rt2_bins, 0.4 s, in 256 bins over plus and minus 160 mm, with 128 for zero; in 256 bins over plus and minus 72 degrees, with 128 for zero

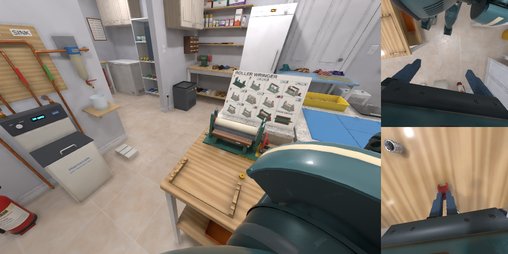R -50 -689 51, 0 -1 -100, 38 -92 1, 9. L 260 124 419, 0 0 -100, 0 100 0, 110. Base. Head -39 34. Camera 98 -56 510, 64 -51 -57, -62 -78 0

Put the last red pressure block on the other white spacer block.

0 177 132 170 128 127 98 254 128 128 128 128 128 128 0 128 128 128 128 128
